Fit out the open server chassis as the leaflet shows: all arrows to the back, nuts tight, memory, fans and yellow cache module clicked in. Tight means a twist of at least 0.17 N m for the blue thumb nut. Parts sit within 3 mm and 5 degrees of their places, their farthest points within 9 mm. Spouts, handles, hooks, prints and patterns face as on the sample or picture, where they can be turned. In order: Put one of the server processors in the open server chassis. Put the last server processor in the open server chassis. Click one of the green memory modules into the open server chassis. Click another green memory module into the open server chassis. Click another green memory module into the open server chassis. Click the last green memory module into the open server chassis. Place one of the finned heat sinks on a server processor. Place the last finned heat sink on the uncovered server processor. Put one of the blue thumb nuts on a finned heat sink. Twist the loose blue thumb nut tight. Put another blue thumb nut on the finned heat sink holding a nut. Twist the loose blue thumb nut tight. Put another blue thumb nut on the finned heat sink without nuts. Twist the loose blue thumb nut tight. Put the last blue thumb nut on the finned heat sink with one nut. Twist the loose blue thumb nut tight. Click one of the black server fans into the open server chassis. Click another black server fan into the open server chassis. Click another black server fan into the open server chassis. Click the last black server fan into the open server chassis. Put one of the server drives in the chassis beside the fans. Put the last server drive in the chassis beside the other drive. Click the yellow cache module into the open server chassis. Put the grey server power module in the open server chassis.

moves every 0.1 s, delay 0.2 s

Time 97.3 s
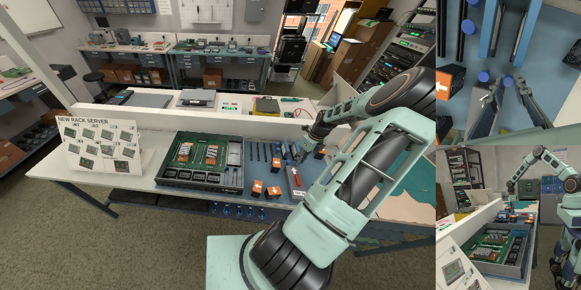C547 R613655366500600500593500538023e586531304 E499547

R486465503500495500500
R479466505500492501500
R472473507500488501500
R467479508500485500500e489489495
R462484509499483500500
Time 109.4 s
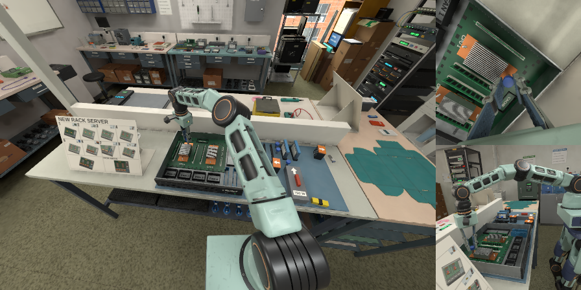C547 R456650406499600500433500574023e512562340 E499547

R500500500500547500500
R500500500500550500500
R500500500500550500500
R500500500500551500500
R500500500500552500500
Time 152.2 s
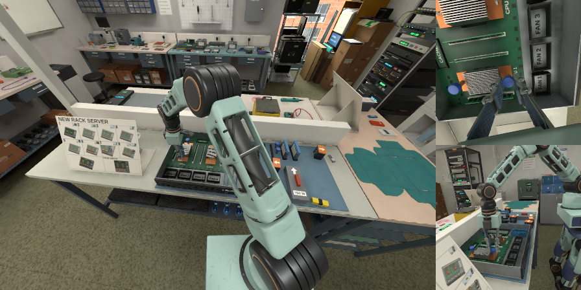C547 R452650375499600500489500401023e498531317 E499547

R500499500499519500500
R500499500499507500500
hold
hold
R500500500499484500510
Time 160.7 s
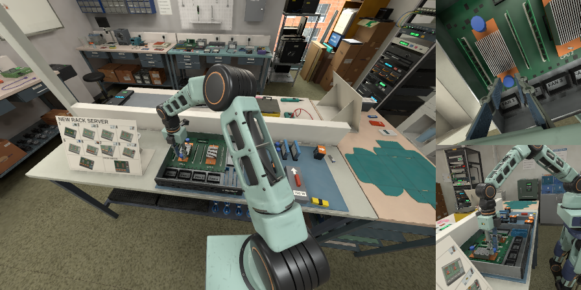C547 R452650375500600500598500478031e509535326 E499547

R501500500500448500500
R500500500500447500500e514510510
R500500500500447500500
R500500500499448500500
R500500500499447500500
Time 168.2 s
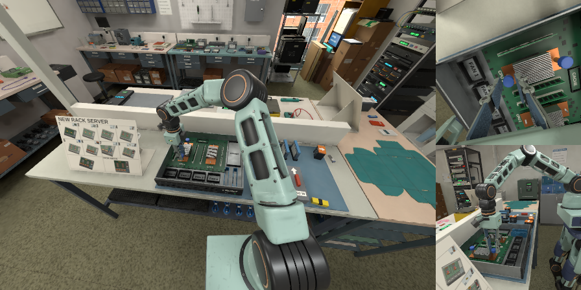C547 R452650375500600500512500599031e518541333 E499547

R500501499499448500500
R500501500500448500500
R500500500500456500500
R500500500500466500500
R500500500500481500500
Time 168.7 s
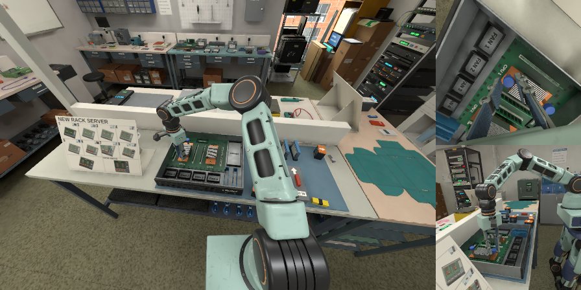C547 R452650375500600500425500566031e523547337 E499547

R500500500500494500500
hold
R500500500500500500481
hold
hold
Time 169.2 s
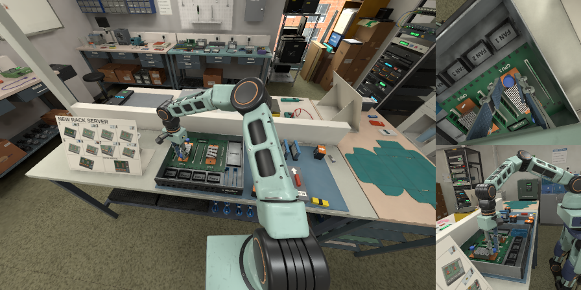C547 R452650375500600500411500546031e525548338 E499547

hold
hold
hold
R500500500500503500500
R500500500500516500500e500500500
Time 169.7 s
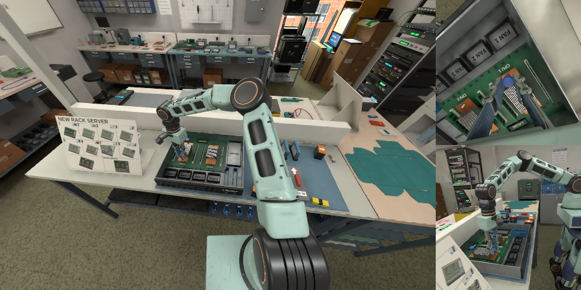C547 R452650375500600500411500546023e525548337 E499547

R500500500500530500500
R500500500500542500500
R500500500500550500500
R500500500500553500500
R500500500500554500500e492489492
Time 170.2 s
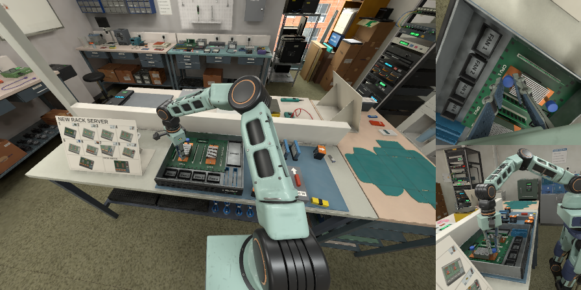C547 R452650375500600500444500583023e523547337 E499547

R500500500500554500500
R500500500500554500500
R500500500501555500500e490490492
R500499500501556500500
R500499500501556499500
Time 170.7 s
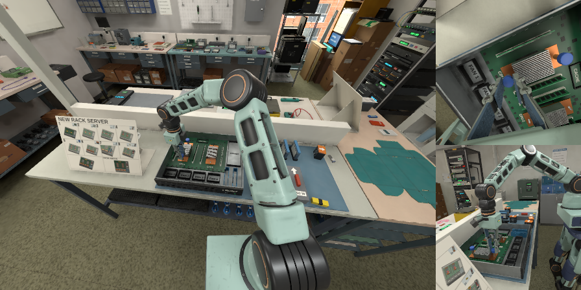C547 R452650375499600499537501593023e518541332 E499547

R500499500500556499500
R500499500500557499500
R500499500501557499500
R500500500501557500500e488493490
R500500500501557500500
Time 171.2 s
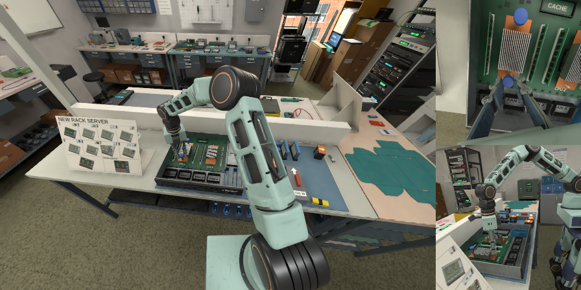C547 R452650374500600499598500521024e511536328 E499547

R500500500500556500500
R500500500500557500500
R500500500500558500500
R500500500500556500500e488496491
R500500500500557499500
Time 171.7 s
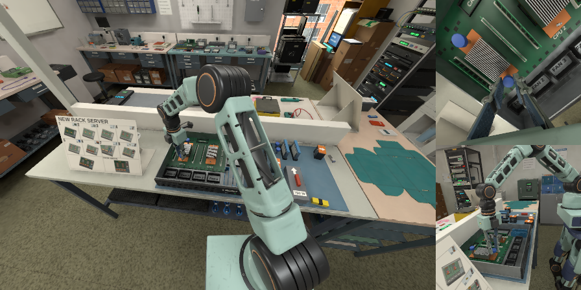C547 R452650375499600499570500429024e504533323 E499547

R501500500500556499500
R500500500500556500500
R500500500500555500500
R500500500500548499500e490499492
R500500499501537499500
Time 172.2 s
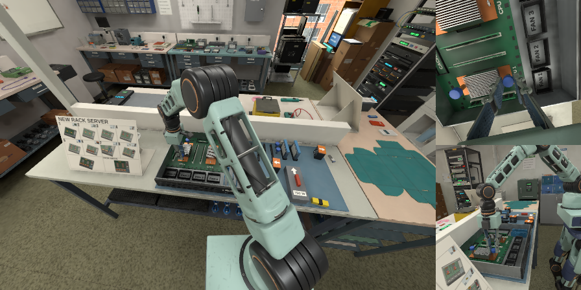C547 R452650375499600499479499402024e497532318 E499547

R500500500500523500500
R501500499500511500500
hold
R501500499
R501500499500502500510
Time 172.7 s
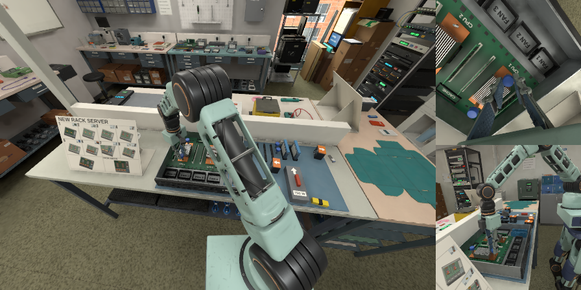C547 R452651375500600499440499420023e494532315 E499547

R501500499500502500509
hold
hold
hold
hold
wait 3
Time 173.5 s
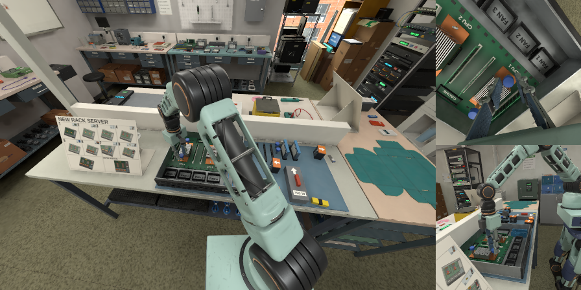C547 R452651375500600499438499421032e494531315 E499547

hold
R500494500
R501487500
R508482501500499500500
R517480503500498500503
R531482507500497500500
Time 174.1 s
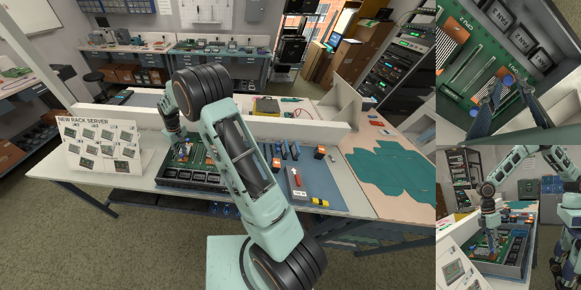C547 R452648374500600499438499421032e494530314 E499547

R543486509500496500500
R549492510499495500500
R551496511499494499500
R552498511500494499500
R552499510500494500500
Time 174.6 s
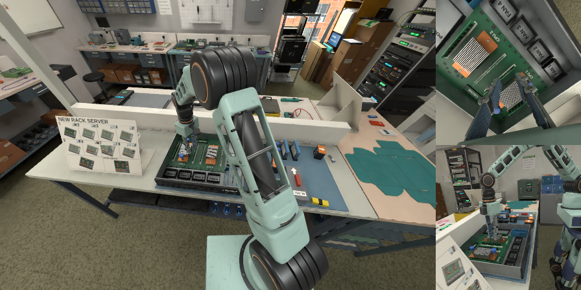C547 R470640378499600500443499418035e505523313 E499547

R553499510500494500500e528495504
R552500511500494499500e527497505
R552500511500494499500
R552500510500494500500
R552500510500495500500
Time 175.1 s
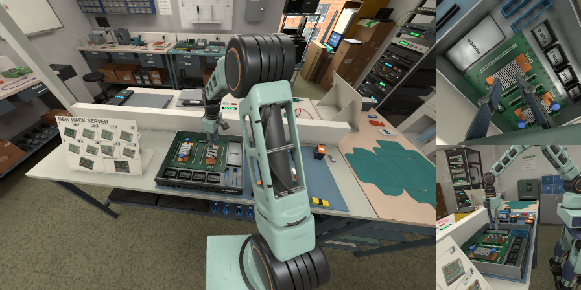C547 R498639383500600500453500412035e519519314 E499547

R552500511500495500500
R553500511500494499500
R553500511500494499500
R553500511500494500500
R552500511500495500500
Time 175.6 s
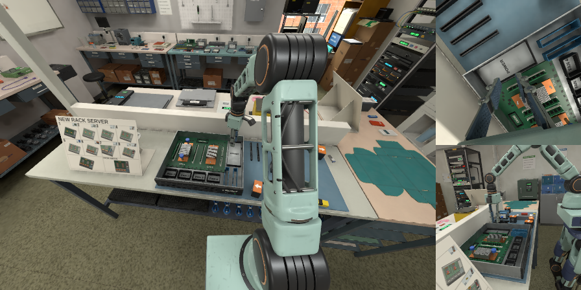C547 R527639389499600500463499407035e532520317 E499547

R552500511500495499500
R551500510500494499500
R552501510500494500500e528512506
R552501510500494500500e529513506
R552502511500494500500
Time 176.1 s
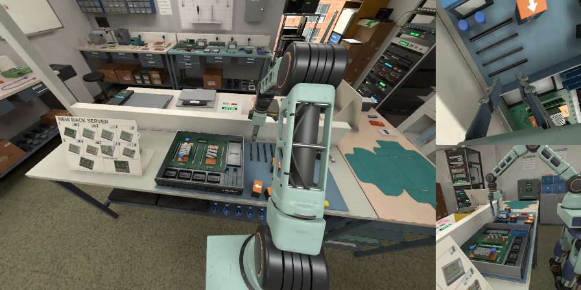C547 R556639394500600499474499404035e545524320 E499547

R551504511501495499500
R548509510501495499500
R543512509500496500500
R533516507500497500500
R523518505
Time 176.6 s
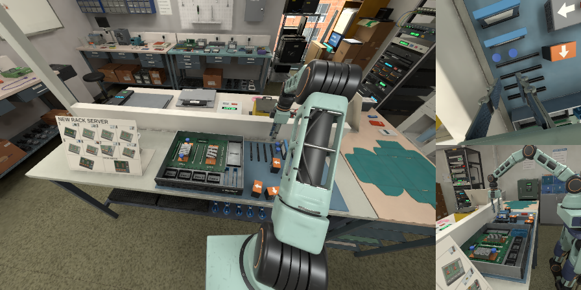C547 R583641400499600500484500401035e559533325 E499547

R512514502
R505510500
R501505500
hold
hold
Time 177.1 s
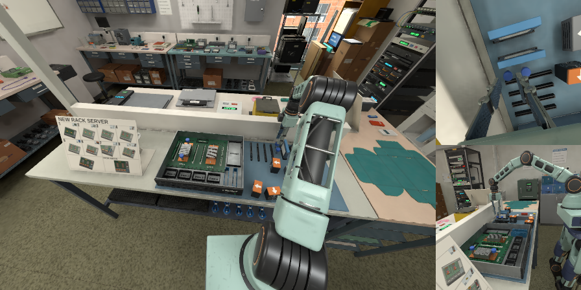C547 R594649402499600500487500401035e566542328 E499547

hold
R500504500
R500509501
R500514501
R500516500
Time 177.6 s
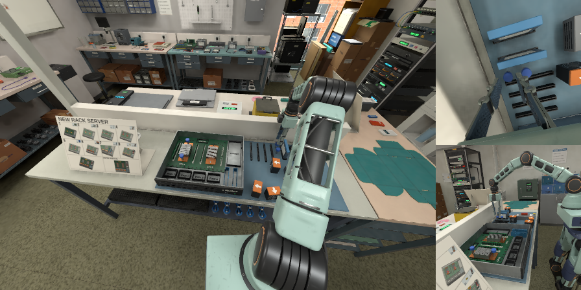C547 R594650402499600500486500401035e566542328 E499547

R500513500
R500508500
R500504500
R500502500
hold
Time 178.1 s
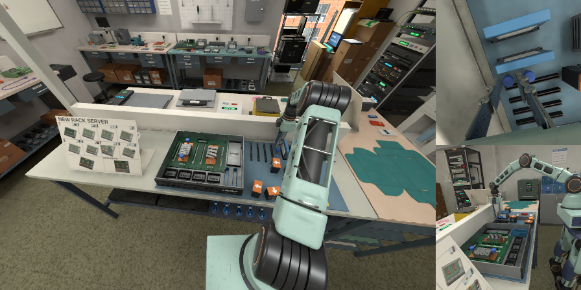C547 R594657402499600500486500401035e566545330 E499547

R500500500500500500477
hold
hold
hold
hold
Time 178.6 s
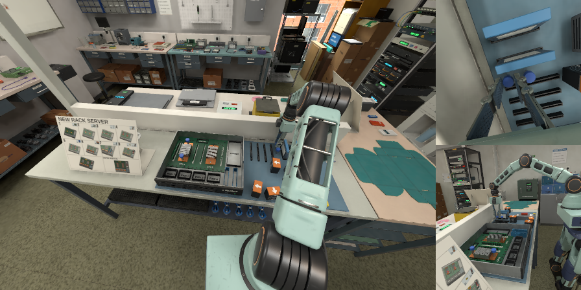C547 R594657402499600500486500401024e566546330 E499547

hold
R500499500
R499494500
R498487500
R495476500500498500500
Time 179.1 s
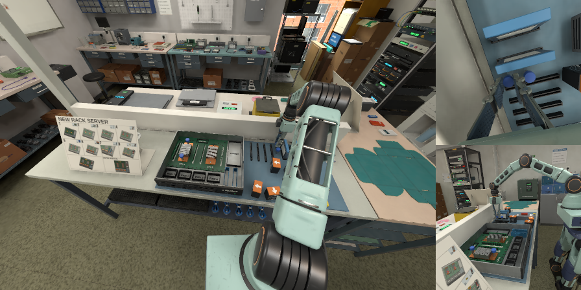C547 R594656402499600500486500401023e566546330 E499547

R491468499500496500500
R484467499500493500500
R478470499499490500500
R472475500499486500500e491484491
R467481499500484500500
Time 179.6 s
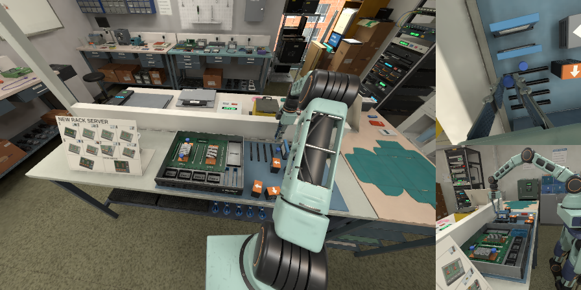C547 R589642402500600500494500400023e563538327 E499547

R465486499500483500500
R463490499499482501500
R463494499499481501500
R464497499500482500500
R463498499500482500500
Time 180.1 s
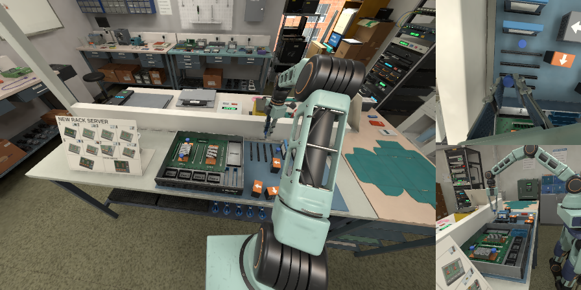C547 R571634402500600500526500403023e557530323 E499547

R463500499500482500500
R463500499500482501500
R463500499500481501500
R464500499500482500500
R464500499500482500500
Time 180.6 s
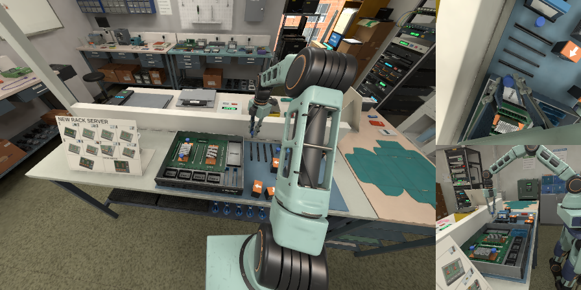C547 R550633401499600500557500418023e550526322 E499547

R463500499500482500500
R463500499500482500500e492501503
R463500498500482500500
R464501498500482501500
R464502499500482501500
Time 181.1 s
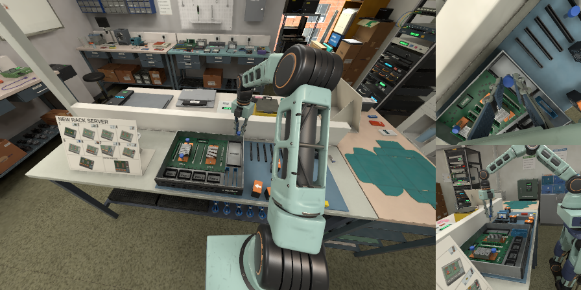C547 R530633401500600500582500443023e544526322 E499547

R464502500500482500500
R463504499500481500500
R463506499500482500500
R465509499500483500500
R468511499500485500500
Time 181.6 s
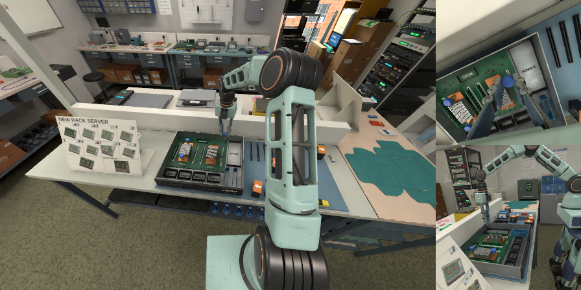C547 R510634400500600500597500475023e538528325 E499547

R474516499500490501500
R481519499500495501500
R490516500
R496510500
R499505500500500500500
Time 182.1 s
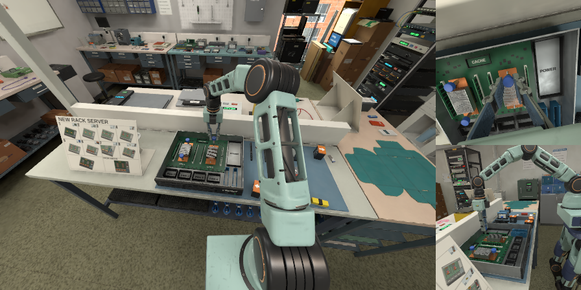C547 R496642400499600499600501494023e531533329 E499547

hold
hold
hold
R501503500
R501507500
R500510500
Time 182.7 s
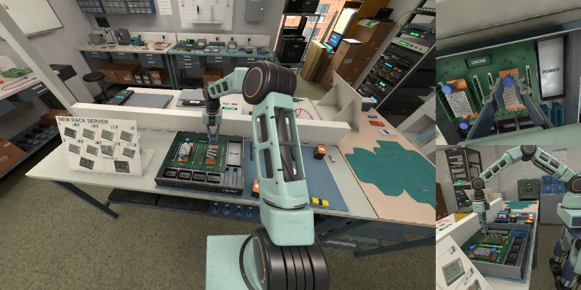C547 R496644400499600500600501494023e530535330 E499547

R500510500
R500508499
R500506499
R500504500
hold
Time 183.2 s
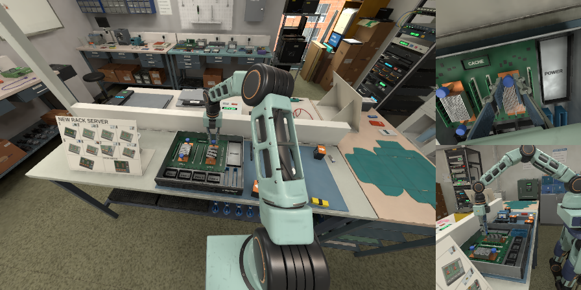C547 R496649400499600499600501494023e530537331 E499547

hold
hold
hold
R500501500500515500500
R500501500500532500500e494498498
R500501500500545500500
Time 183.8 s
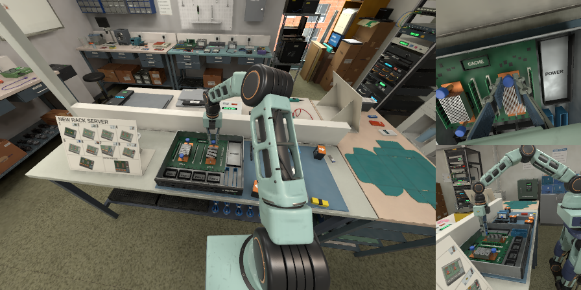C547 R496650400499600500600501494023e530537332 E499547

R500501500500551500500
R500501500501554500500
R500501500501554500500
R500501500500555500500
R500501500500554500500e487499496
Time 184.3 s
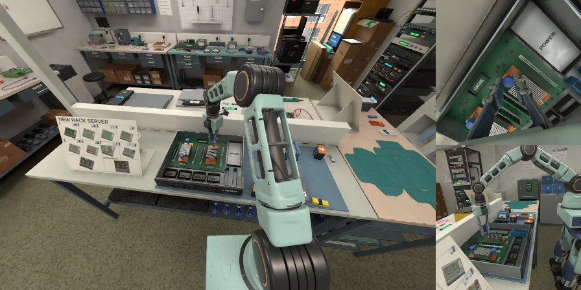C547 R496650400499600499564500424023e524535330 E499547

R500501500501553499500
R500501500500554499500
R500501500500554500500
R500500500501552499500
R500500500500545499500
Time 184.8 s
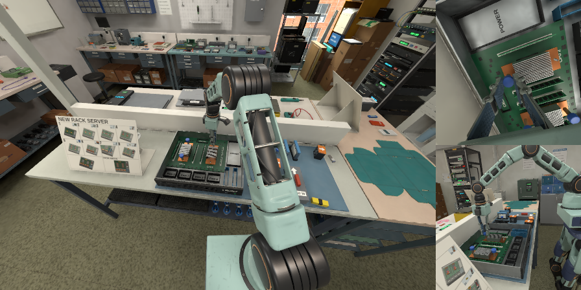C547 R496650400499600499468499405023e516535328 E499547

R500500500500535499500
R500500500500520499500
hold
hold
hold
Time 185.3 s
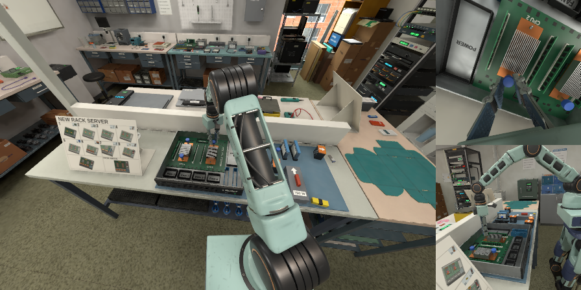C547 R496650400499600499414499450023e509535326 E499547

R500500500500484499510e507499502
R500501500500468499508
R500501500500457500500
R500500500500452500500
R500499500500448500500
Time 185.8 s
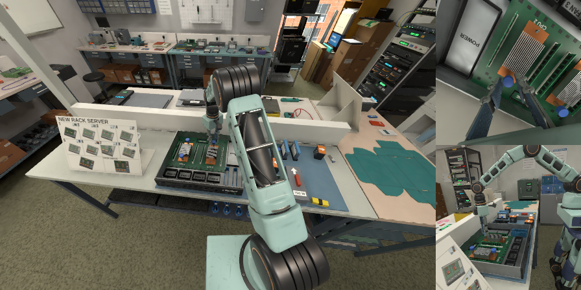C547 R496650400500600499427499432033e512535327 E499547

R500500500500448500500
R500500500500448500500
R500500500499448500500
R500500500499448500500e517503505
R501501500500449500500
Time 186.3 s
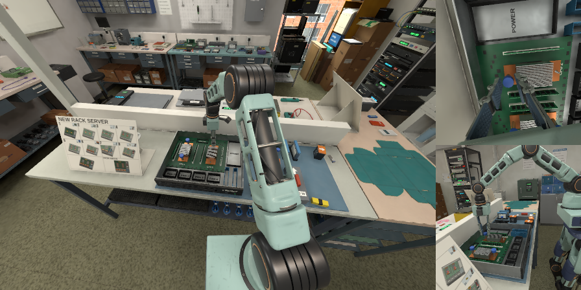C547 R496650400500600500513500401031e519534328 E499547

R501500500500449500500
R500500500500448500500
R499500500499448500500
R500500500499448500500
R500500500500448500500e517506505
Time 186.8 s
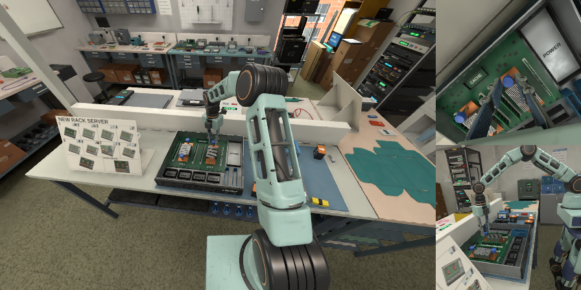C547 R496650400500600500590500455031e527536331 E499547

R500501500500449500500
R500500500500448500500
R500500500499447500500
R500500499499448500500
R500500501500448500500
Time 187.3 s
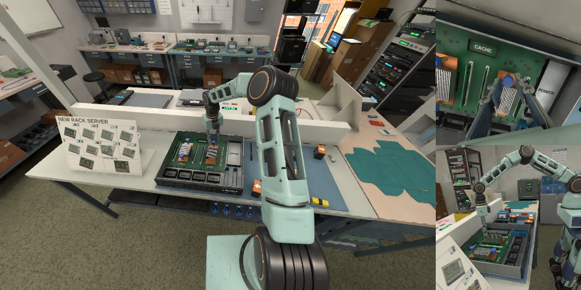C547 R496650400500600500587500549031e535539333 E499547

R500500500500448500500e515509504
R500501499500448500500
R500501500500448500500
R500500500499448500500
R500500501499449500500
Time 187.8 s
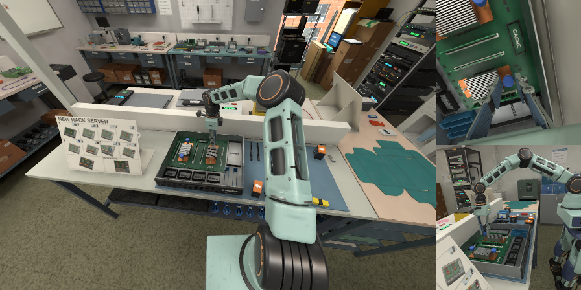C547 R496649400500600500508500600031e542543335 E499547

R500500500500450500500
R500500500500457500500e511509503
R500500500500466500500
R500501500500481500500
hold
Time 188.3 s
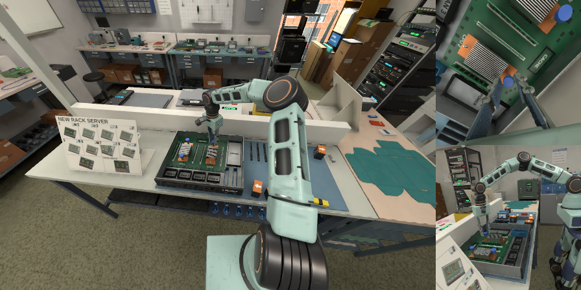C547 R496649400500600500425500566031e548548337 E499547

hold
R501500500500500500481
hold
hold
hold
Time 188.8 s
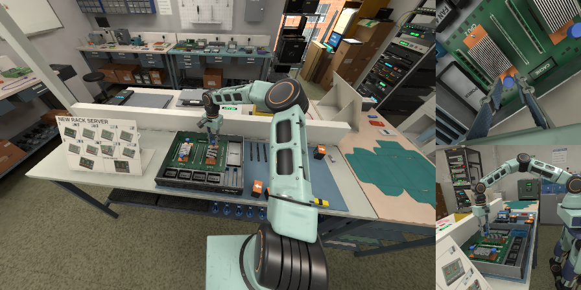C547 R496649400500600500415500552028e549549337 E499547

hold
hold
R500499500500503500500
R500499500500516500500
R500499500500531500500
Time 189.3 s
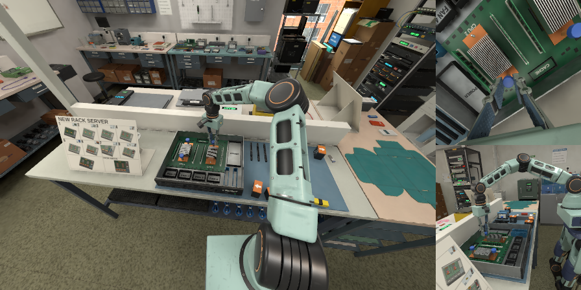C547 R496649400500600500415500552023e549549337 E499547

R500499500500542500500
R500499500500549500500
R501499500500553500500
R501499500500553500500e491492496
R501499500501553500500
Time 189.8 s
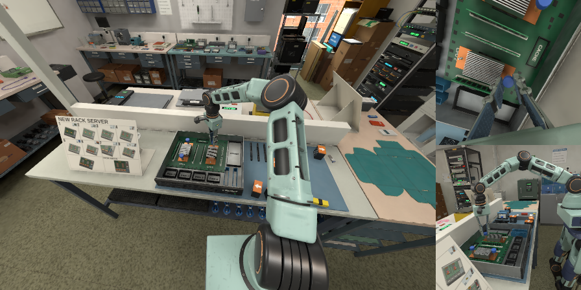C547 R496650400500600500460500591023e545546336 E499547

R500499500501552500500
R500499500500553500500
R500499500501553500500
R500499500501553499500e489492496
R500499500500553499500
